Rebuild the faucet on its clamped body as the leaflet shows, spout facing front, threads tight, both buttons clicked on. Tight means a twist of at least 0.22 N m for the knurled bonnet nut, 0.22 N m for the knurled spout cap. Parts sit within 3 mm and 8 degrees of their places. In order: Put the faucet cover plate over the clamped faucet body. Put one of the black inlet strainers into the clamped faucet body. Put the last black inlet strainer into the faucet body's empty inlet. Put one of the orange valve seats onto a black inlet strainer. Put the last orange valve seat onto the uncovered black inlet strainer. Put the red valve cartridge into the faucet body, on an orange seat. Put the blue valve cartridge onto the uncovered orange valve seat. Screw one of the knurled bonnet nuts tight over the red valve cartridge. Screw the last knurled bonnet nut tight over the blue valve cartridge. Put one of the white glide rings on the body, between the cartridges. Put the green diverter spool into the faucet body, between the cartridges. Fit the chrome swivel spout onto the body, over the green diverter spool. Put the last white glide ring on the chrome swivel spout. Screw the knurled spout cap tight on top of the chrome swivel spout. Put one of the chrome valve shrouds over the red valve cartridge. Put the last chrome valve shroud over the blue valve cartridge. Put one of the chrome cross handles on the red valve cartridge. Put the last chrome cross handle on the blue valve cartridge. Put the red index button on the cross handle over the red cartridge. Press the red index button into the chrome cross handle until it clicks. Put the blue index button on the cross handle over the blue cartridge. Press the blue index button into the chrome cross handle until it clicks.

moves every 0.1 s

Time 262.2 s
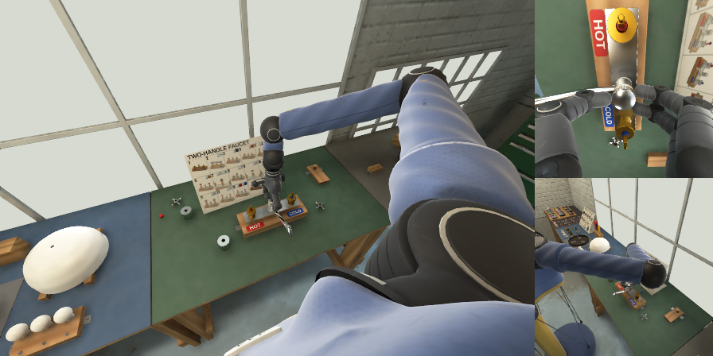C546 R504684388500600500471500596033t500470659i515526661m485525660e604560388

Rt500499500m500505500
hold
hold
hold
R500498498500491500500i500500499
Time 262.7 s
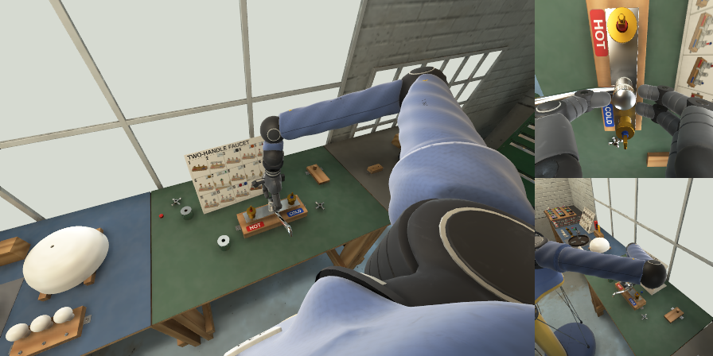C546 R504684388501600500471500596038t500469659i515529661m485529660e604560388

R500498498500474500500e502498499
R500499498500461500500
R499499498500455500500e500497500
R499499499500454500500
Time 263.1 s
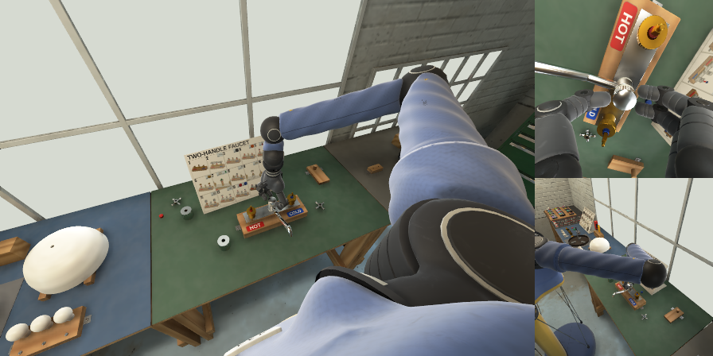C546 R504684388500600500427500569038t500469659i515529660m485529661e604559388

R499498499501453500500
R500498498501453500500e503497499
R500498498500453500500
R500498498500453500500e501495500
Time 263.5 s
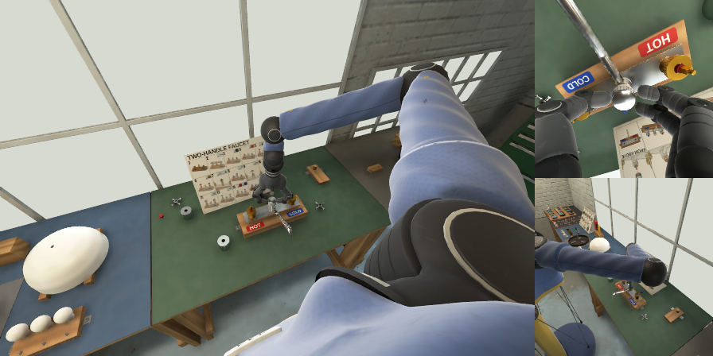C546 R504684388500600500400500503038t500469659i515529660m485529661e604558388

R500499498500453500500
R499498498500453500500
R499498499501453500500
R500499499501453500500e501496500
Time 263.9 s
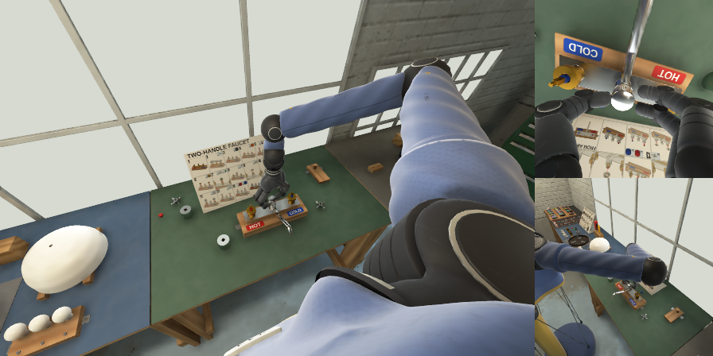C546 R504682388500600500423500437038t500469659i515529660m485529661e604555388

R500498498501453500500
R500498498500453500500
R501500498500453499500e501499500
R500499499501453500500
